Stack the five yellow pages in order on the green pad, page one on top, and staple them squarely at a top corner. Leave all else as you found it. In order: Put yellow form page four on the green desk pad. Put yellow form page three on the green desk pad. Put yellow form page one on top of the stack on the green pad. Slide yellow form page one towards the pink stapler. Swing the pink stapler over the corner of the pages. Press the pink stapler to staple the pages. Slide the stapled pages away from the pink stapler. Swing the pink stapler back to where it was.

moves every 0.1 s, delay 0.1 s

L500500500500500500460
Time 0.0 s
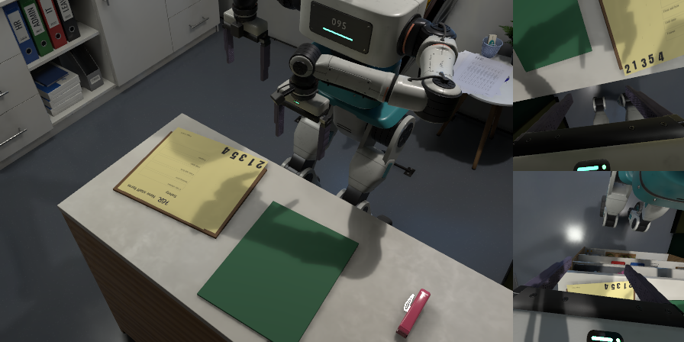C547 R487713555500600500575500434128e468625624 L524725484500600500425500566128e593665457

L487505500497501503460
L466512500493501507460
L454516501491502509460
L451517501490502510460
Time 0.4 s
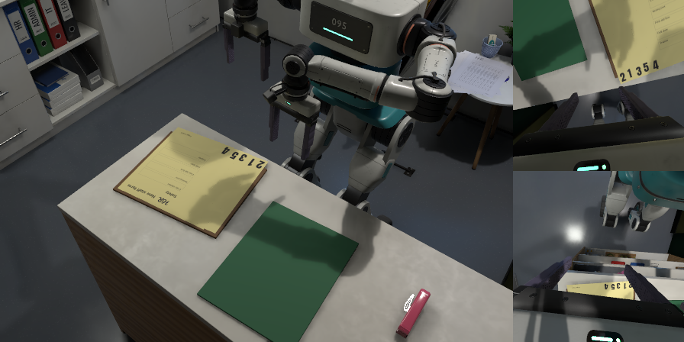C547 R487713554500600500575500434128e468625624 L514729484493600493426500567088e589666459

L451517501489502511470
L451516501489502511500
L450516501490502511500
L450516501490503511500
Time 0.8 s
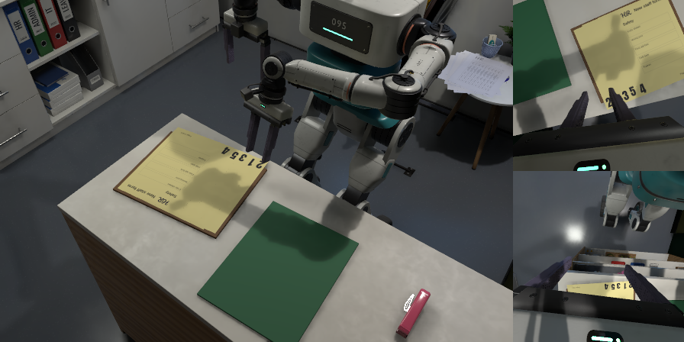C547 R487713555500600500575500434128e468625624 L492736485478595478428500569050e575669464

L451516501489503512500
L451516501489502512500
L451515501489502511500
L451515501489503511500
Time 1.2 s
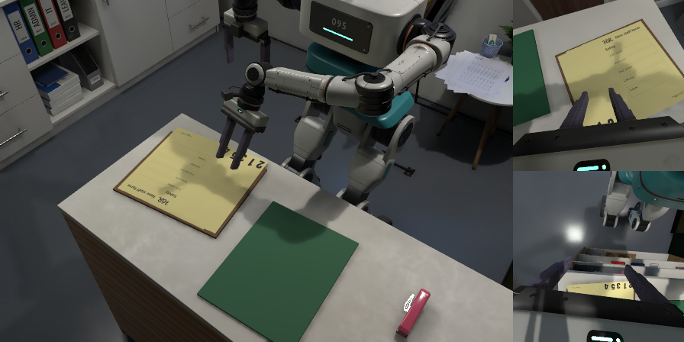C547 R487713555500600500575500434128e468625624 L470743485463586465430499572050e563673473

L451514502490503511500
L452514502490502511500
L464510501492502509500
L484504501
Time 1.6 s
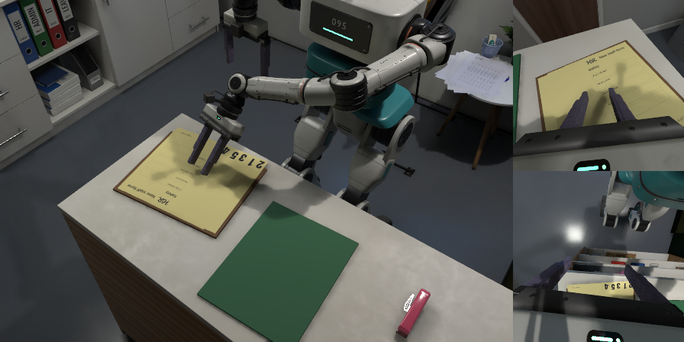C547 R487713555500600500575500434128e468624624 L450750486449573454433500574050e551681485

hold
hold
L500501499
L499506499
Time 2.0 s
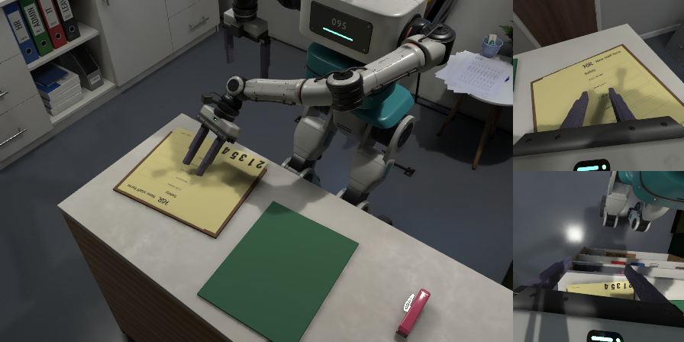C547 R487713554500600500575500434128e468625624 L448750486447571453434500575050e549682488

L499511500
L499513501
L499512501
L500509501500500500500
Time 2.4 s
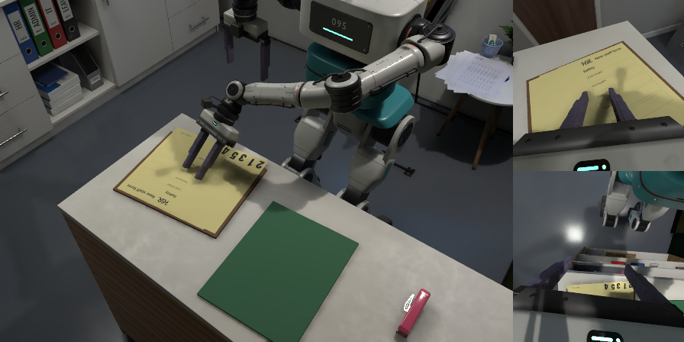C547 R487713555500600500575500434128e468625624 L447753486447571453434500575050e549684489

hold
hold
L505506507501502499500
L511503515501504499500
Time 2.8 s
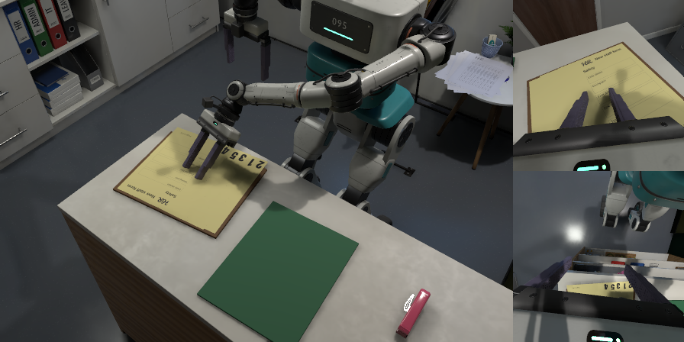C547 R487713555500600500575500434128e468625624 L447753486446570452434500575050e549685489

L514503519501505499500
L515503520501506499500
L516503520501506499500
L516503520501505499500
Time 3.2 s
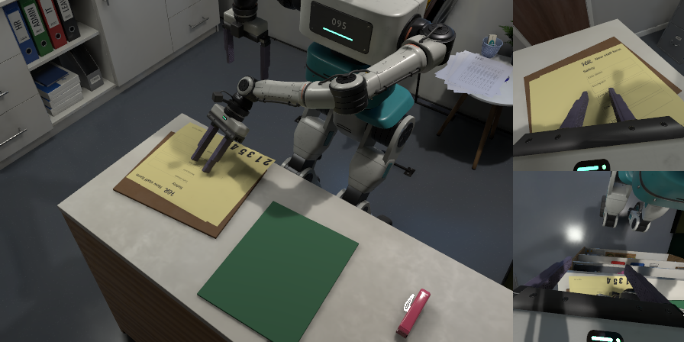C547 R487713555500600500575500434128e468625624 L453753494443570457440500580050e551683485

L515503519501505499500
L514503518501505499500
L509503512
L504503505
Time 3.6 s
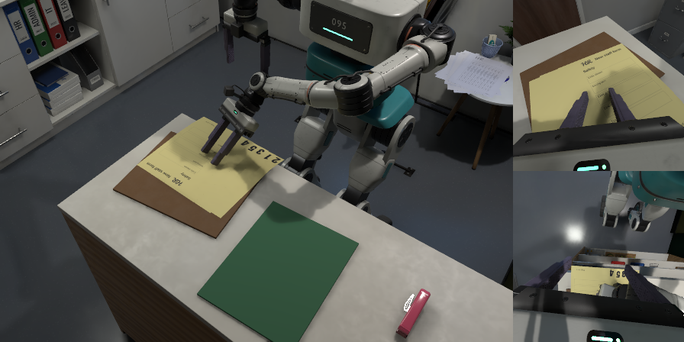C547 R487713555500600500575500434128e468625624 L459753502440570462446500584050e554681482

hold
hold
R500500500500500500460 L503480500
R500500500500500500460 L506460497501500498510
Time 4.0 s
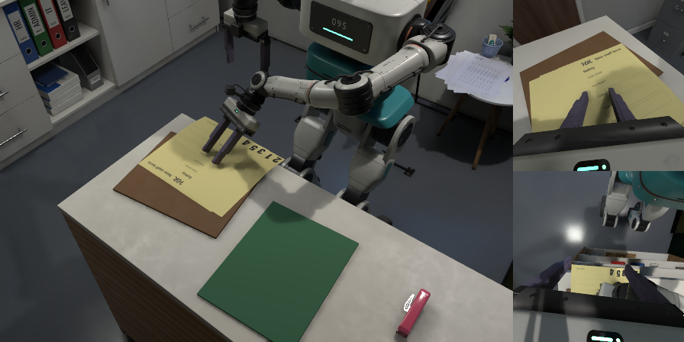C547 R487713555500600500575500434128e468625624 L460753502440570462446500584050e554681482

R500500500500500500460 L518457488503498496500
R500500500 L531467480506496494500
R500500500500500500460 L537473475507495493500
R500500500500500500460 L539475474507495492500
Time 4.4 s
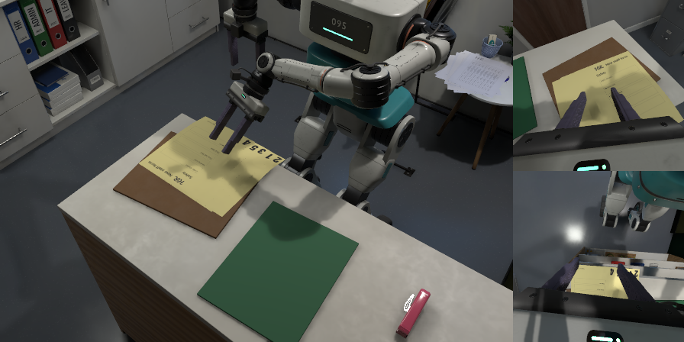C547 R487713554500600500575500434084e468625624 L469736496446576464443498582060e561670475

R500500500500500500460 L539476474507496492500
R500500500500500500477 L540476474507496492500
L540476473507495491500
L540476474507495491500
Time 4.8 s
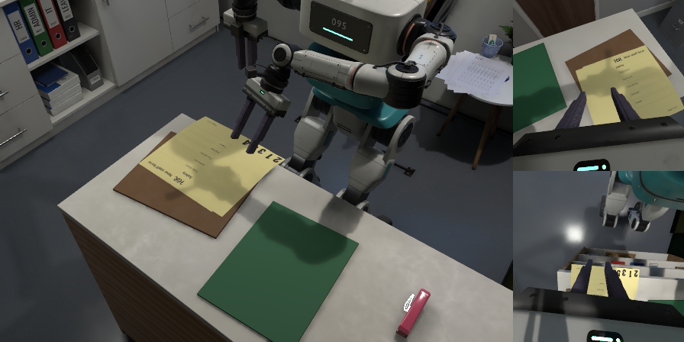C547 R487713555500600500575500434030e468625624 L487725484457585470438497578060e576662465

L540476474507495492500
L540475474507495492500
L540475474507495491500
L540475474507495491500
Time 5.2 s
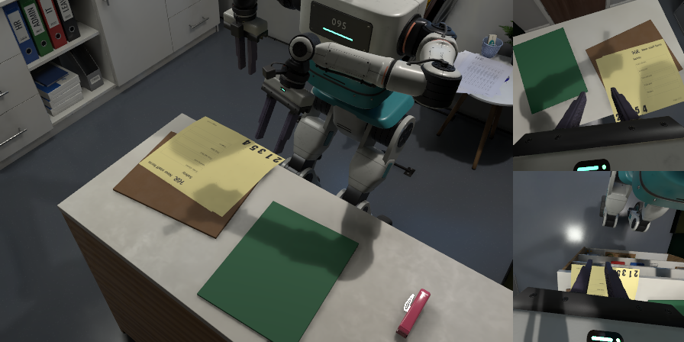C547 R487713555500600500575500434030e468625624 L504714473470593477432496573060e592657460

L540475474506495492500
L540476474506495492500
L540475475507495492500
L539475475507495492500
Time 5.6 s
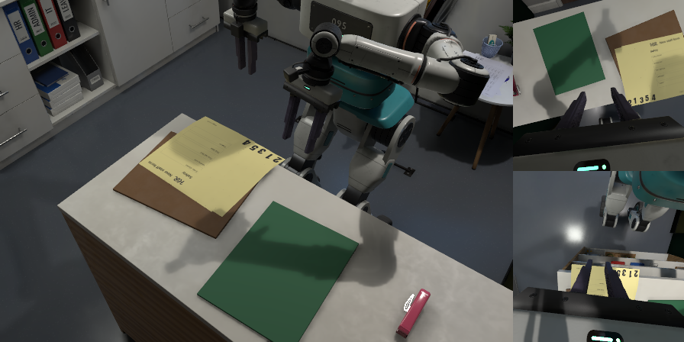C547 R487713555500600500575500434030e468625624 L522702462483597485426498568060e604655458

L539475474507495492500
L537477476506495492500e514485505
L522486486503497495500e509485505
L507495496
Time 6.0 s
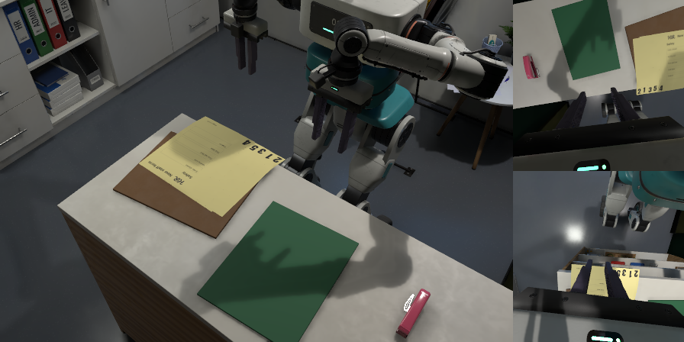C547 R487713555500600500575500434030e468625624 L538692451494600494422499562060e612651458

L500500500500500499500
hold
hold
hold
B500500496
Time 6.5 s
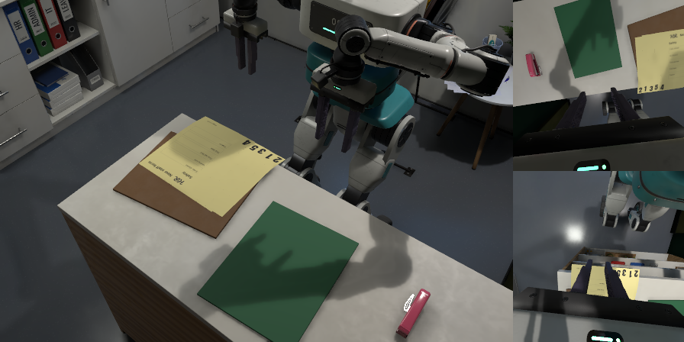C547 R487713555500600500575500434030e468625624 L539691451495600495422500562060e613649459

B500500488
B500500479
B500500471
B500500464
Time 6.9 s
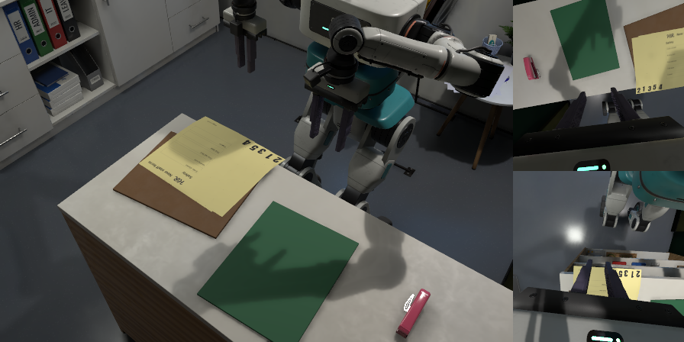C547 R486713558500600500573500431030e470625628 L534692452495600495424500565060e609649458

B500500457
L499500500 B500500449
R500500501 B500500443
L499500501 B500500437
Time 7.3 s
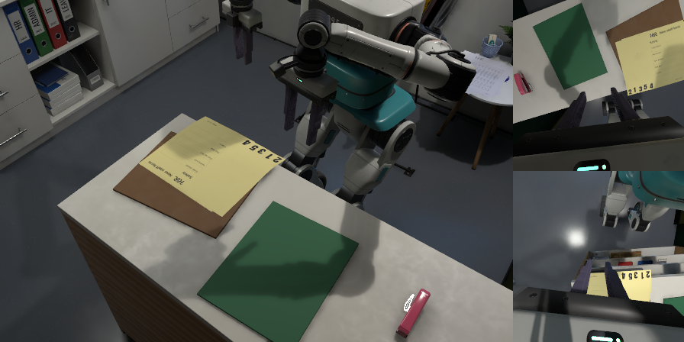C547 R484713570500600500563500422030e477625642 L518692459494600495433500574060e592649455

B500500433
B500500429
B500500425
B500500422
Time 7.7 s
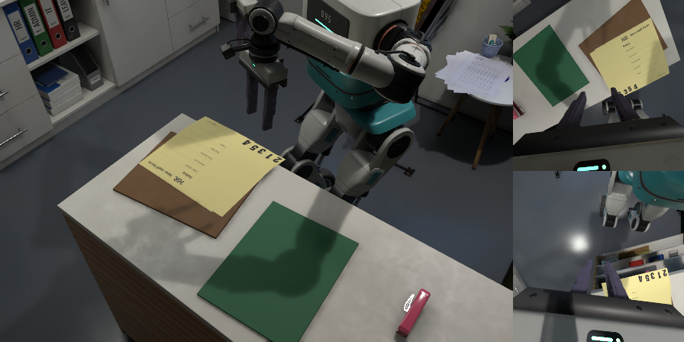C547 R484713589500600500545500411030e492625661 L494692474494600497450500586060e565649454

B500500421
B500500420
L500500500 B500500420
B500500421
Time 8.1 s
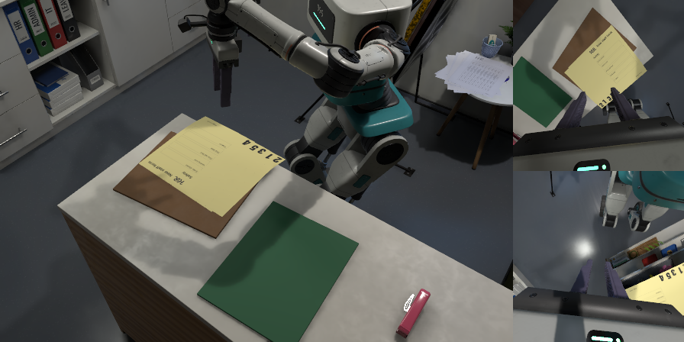C547 R489713612500600500522500402030e514625680 L470692498493600498472500596060e535649461

B500500423
B500500426
B500500430
B500500434
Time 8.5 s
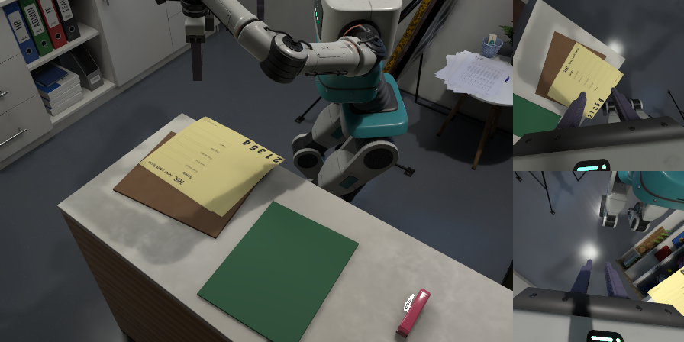C547 R499713632500600500498500400030e540625692 L453692526493600500496500600060e507649475

B500500439
B500500445
L500500499 B500500452
B500500459
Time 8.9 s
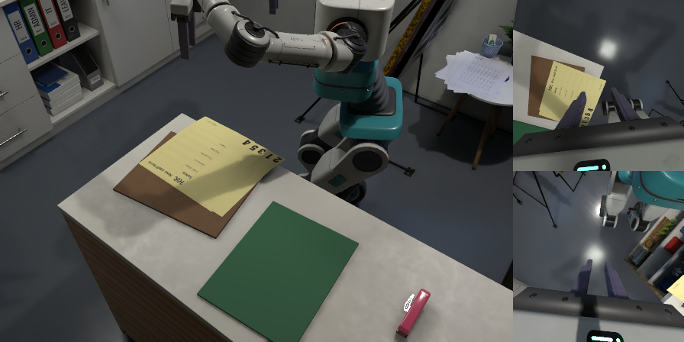C547 R510713646500600500479500402030e562625697 L445692550493600501516500599060e488649490

B500500466
B500500473
B500500481
R499500500 L500500499 B500500490
